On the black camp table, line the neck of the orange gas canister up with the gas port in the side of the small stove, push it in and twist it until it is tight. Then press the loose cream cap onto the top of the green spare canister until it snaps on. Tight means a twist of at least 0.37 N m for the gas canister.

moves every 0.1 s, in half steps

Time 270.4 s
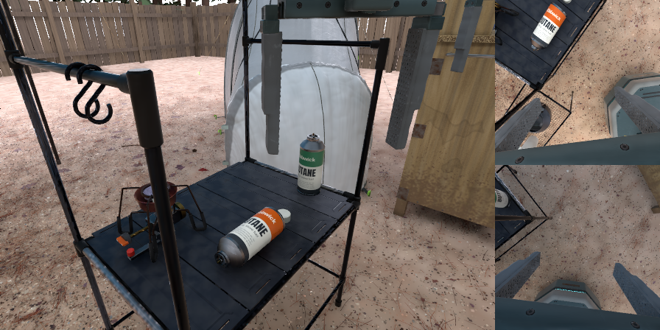C526 R620520408500600500600500507128e685464353 L520528325500600500600500507128e471476257

R502498499 L502498499
R502494499 L502492499
R503482497e494486500 L502482499e500482503
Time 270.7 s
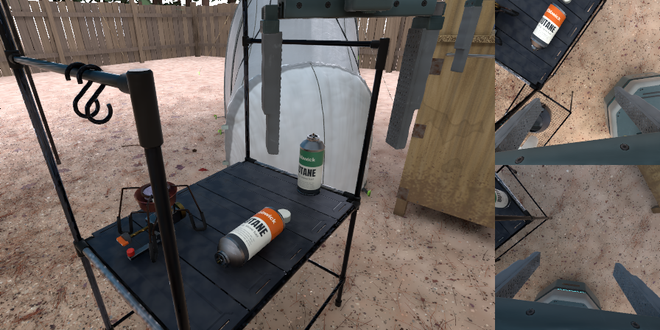C526 R620520408500600500600500507128e685464353 L520528325500600500600500507128e471476257

R503464497e496468501 L502464499e500466503
R503444497e496452501 L503446497e500448503
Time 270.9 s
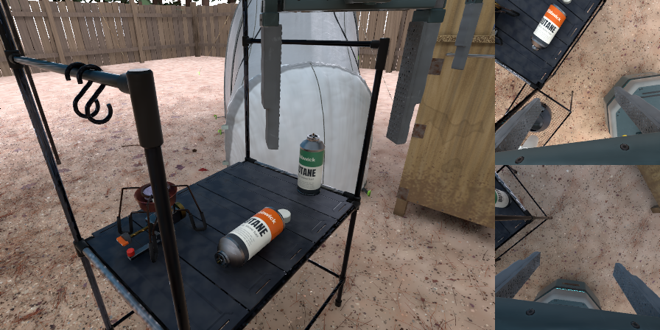C526 R620518408500600500600500507128e685462353 L520525325500600500600500507128e471473257

R502432499e493442498 L503432497e501440504
R502430499e492440499 L502428499e503436503
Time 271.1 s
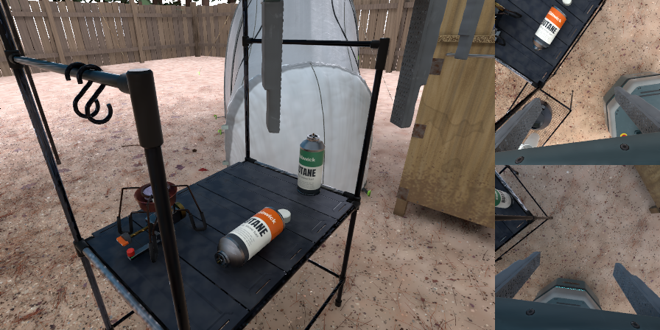C526 R621513408500600500600500507128e685457353 L520520325500600500600500507128e471469258

R502432499e492442499 L502432499e503438503
R502438499e494446500 L502438499e501440502
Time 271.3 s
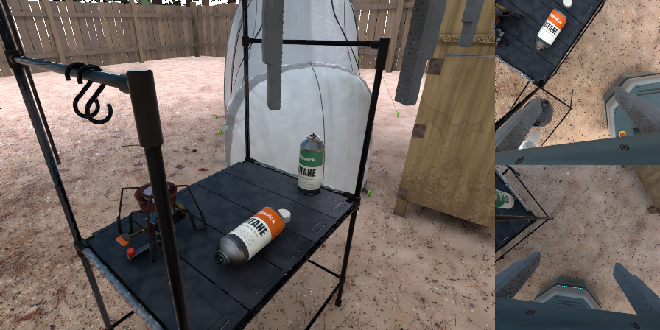C526 R621507408500600500600500507128e684452353 L520514325500600500600500507128e471463258

R502442499e494446500 L502442499e500442503
R500442497e494446500 L502440499e500442503
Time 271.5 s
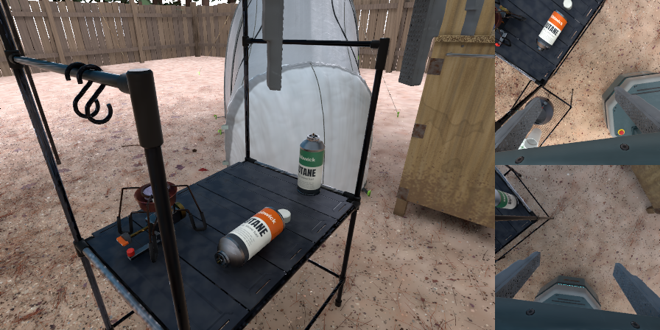C526 R621502408500600500600500507128e684447353 L520510325500600500600500507128e471459258

R502446496e496448501 L502446499e500444503
R502458496e498458501 L502458499e500452500
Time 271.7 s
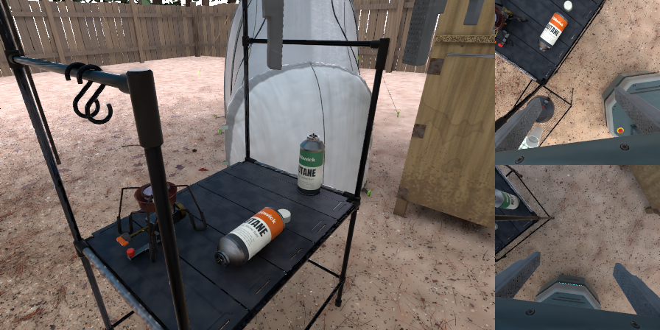C526 R620497408500600500600500507128e684442353 L520505325500600500600500507128e471454258

R503476497e497476503
hold
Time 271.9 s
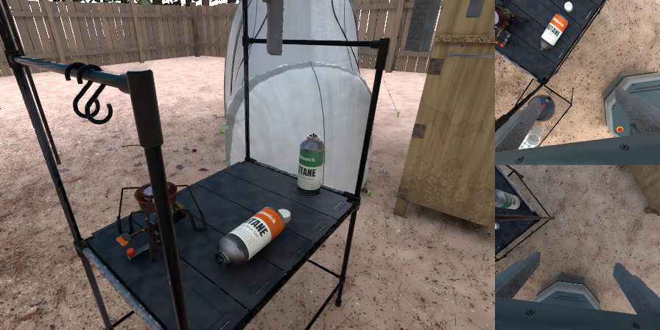C526 R620495408500600500600500507128e685439353 L520502325500600500600500507128e471450258

hold
hold
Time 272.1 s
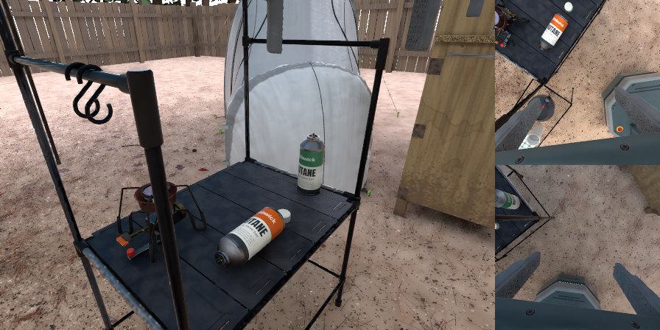C526 R620495408500600500600500507128e685439353 L520502326500600500600500507128e471450257

hold
L495516510499506498460
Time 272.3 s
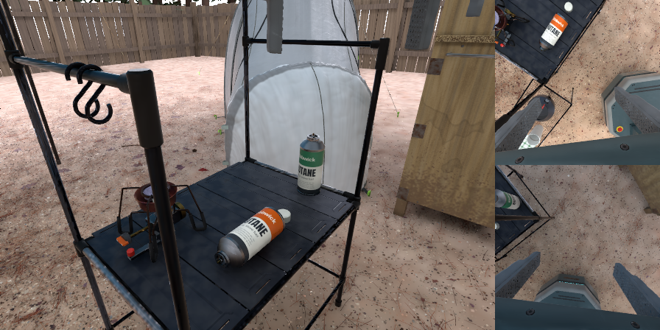C526 R620495408500600500600500507128e685439353 L520502325500600500600500507128e471450257

L486542523496514498460
L473570539493522495468
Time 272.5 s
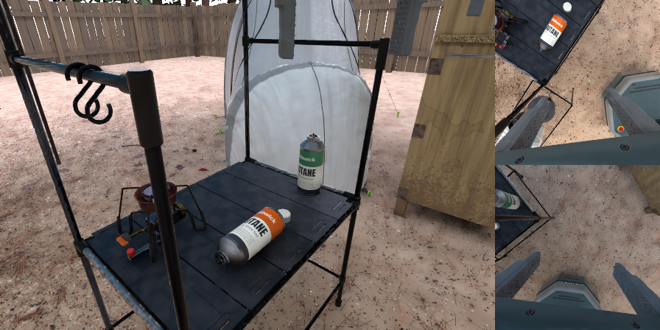C526 R621495408500600500600500507128e685439353 L519505327501600499600499504088e471450258

L465590552493528495500
L461600558492532494500
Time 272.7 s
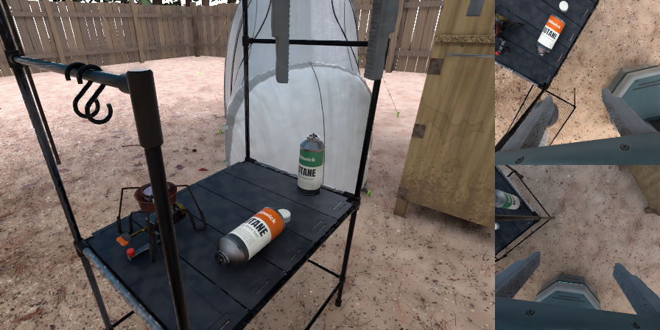C526 R621495408500600500600500507128e685439353 L516512331502600496600498497084e471452261

L461604561492534494500
L459606563492534494500e511522565
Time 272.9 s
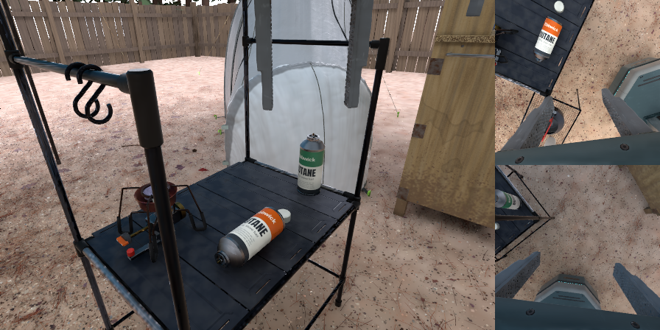C526 R620495408500600500600500507128e685439353 L513521336504600493599495487084e472452265

L459606563492534494500e513532569
L458608561492534494500e516530573
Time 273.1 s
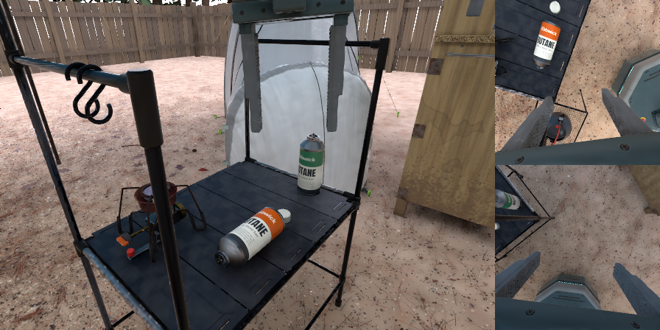C526 R620495408500600500600500507128e685439353 L509530342505599489597493478084e473455270

L458608561492534494500
L459606563493534495500
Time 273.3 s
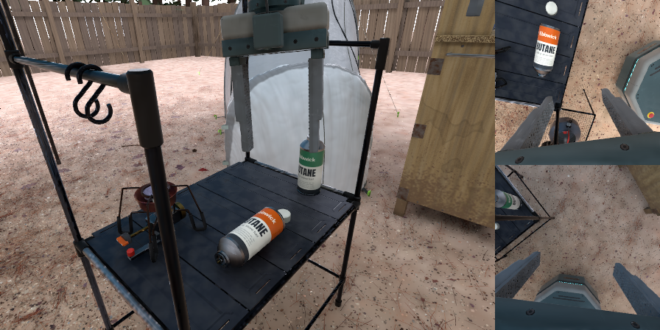C526 R620495408500600500600500507128e685439353 L506539347506599486594490469084e475457277

L459606563493534495500
L459606563495534494500
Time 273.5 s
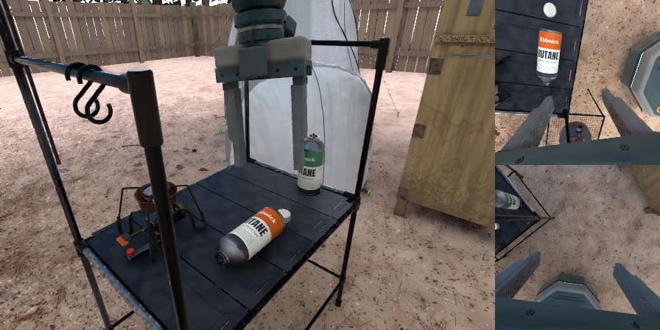C526 R620495408500600500600500507128e685439353 L502548352506598482591487460084e477459284

L458606564493534492500
L458606564492534494500
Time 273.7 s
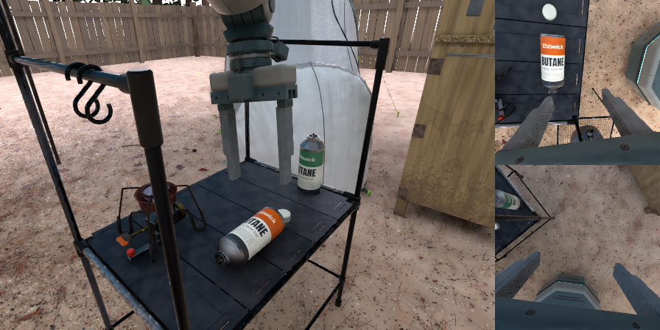C526 R620495408500600500600500507128e685439353 L499557357507598479586484452084e480463291

L459602563493532495500e560556605
L462592554495528497500
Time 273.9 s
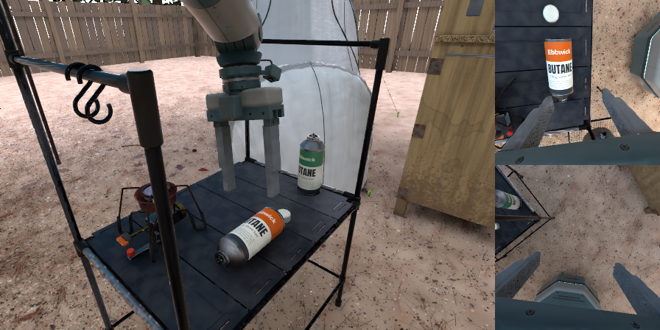C526 R620495408500600500600500507128e685439353 L495566362507597476581480444084e485468300

L470574545497524497500
L483546529499516498500
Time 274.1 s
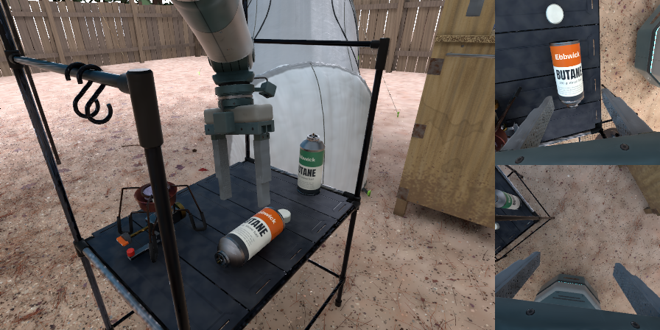C526 R620495408500600500600500507128e685439353 L492573366506596473576478439084e490472307

L492522515
hold
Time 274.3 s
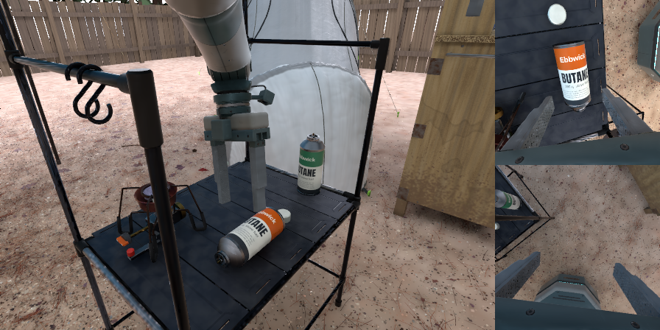C526 R620495408500600500600500507128e685439353 L491576368506596473574477436084e492474309

hold
hold
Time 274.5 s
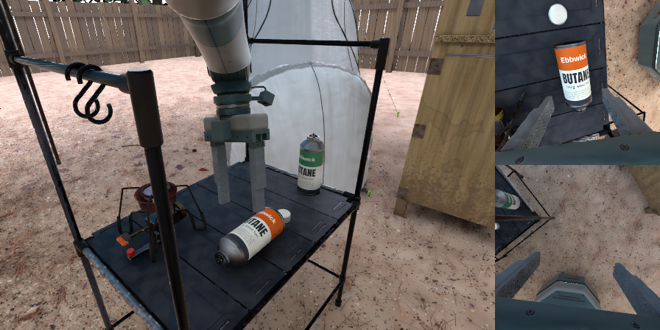C526 R620495408500600500600500507128e685439353 L491577369506596473574478436084e492475309

L502496499500500500500
hold
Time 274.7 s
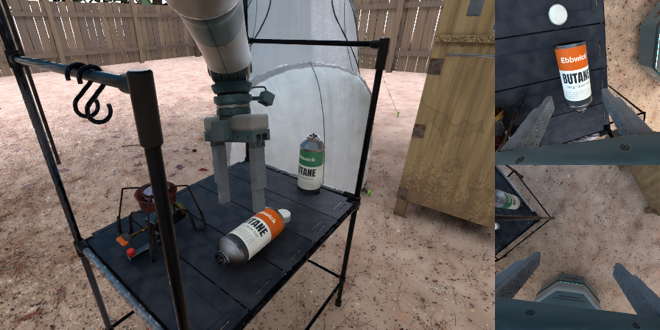C526 R621495408500600500600500507128e685439353 L491577369506596473574478436084e492475309

L502508496
L503528492500500503500
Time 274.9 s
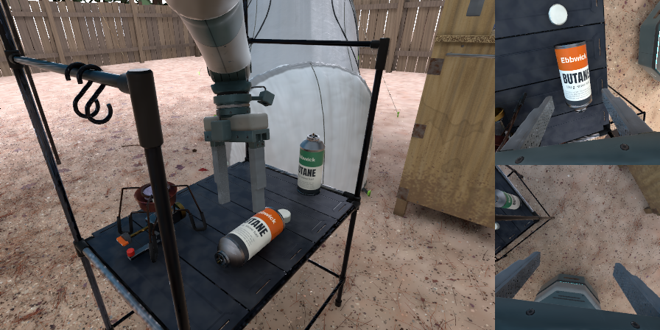C526 R621495408500600500600500507128e685439353 L491577369506596473574478436084e492475309

L505552485501500504500
L506568479
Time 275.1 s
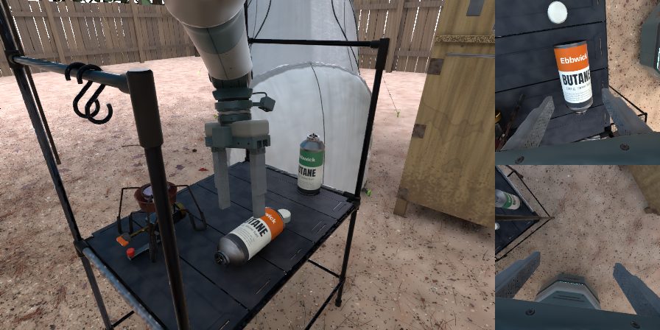C526 R620495408500600500600500507128e685439353 L491581368505596473574478436084e492477310

L504574478501500504500
L503570479e511534506
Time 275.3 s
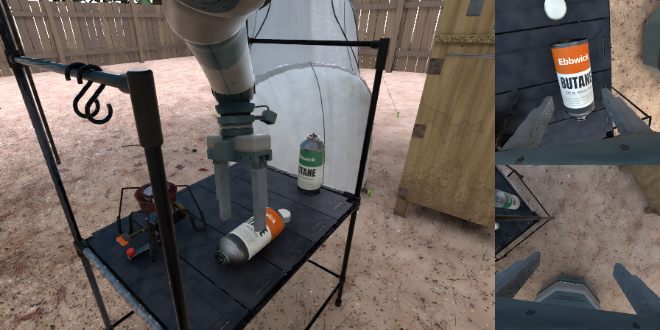C526 R620495408500600500600500507128e685439353 L492587366504596473574479436084e492480309

L504558483
L504546486
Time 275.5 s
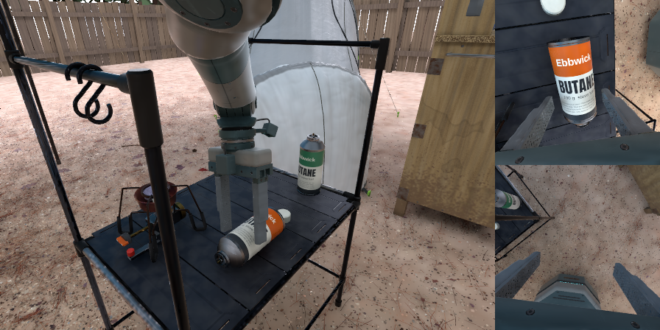C526 R620495408500600500600500507128e685439353 L492593364503596473574480436084e493482310

L504530489
L503516492
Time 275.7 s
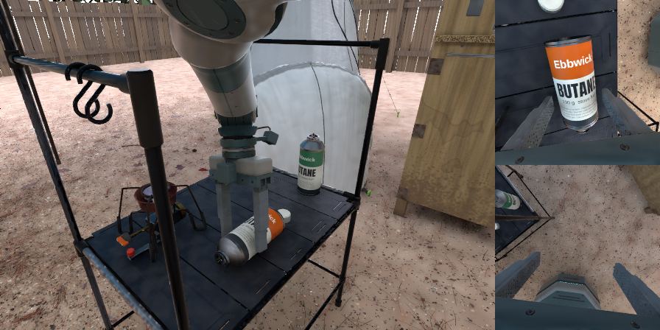C526 R620495408500600500600500507128e685439353 L492596363503596473574480436084e493484310

L502506496
hold
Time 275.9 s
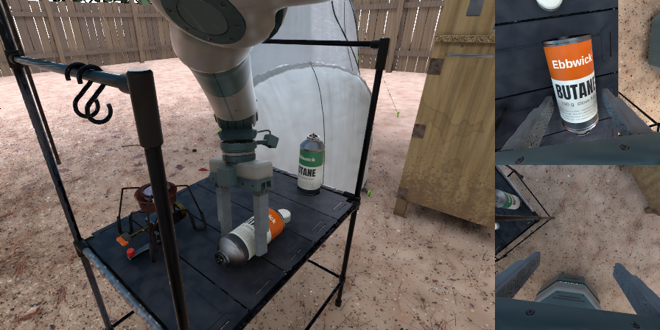C526 R620495408500600500600500507128e685439353 L492597363503596473574480436084e493484310

hold
hold
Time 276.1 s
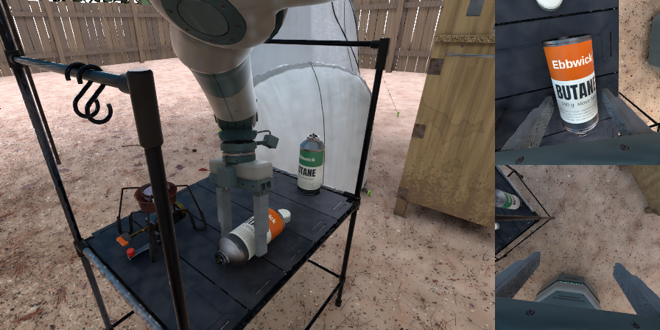C526 R620495408500600500600500507128e685439353 L492597363503596473574480436084e493484310

hold
hold
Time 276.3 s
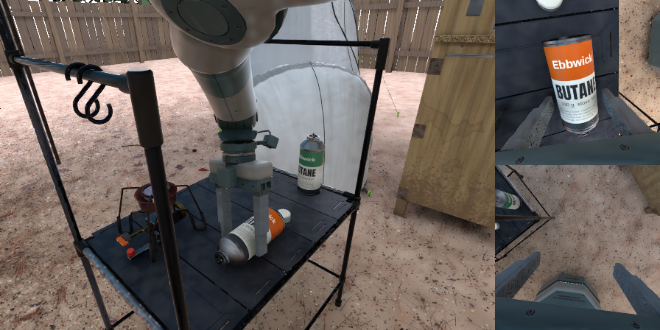C526 R620495408500600500600500507128e685439353 L492597363503596473574480436084e493484310

L503492497
hold
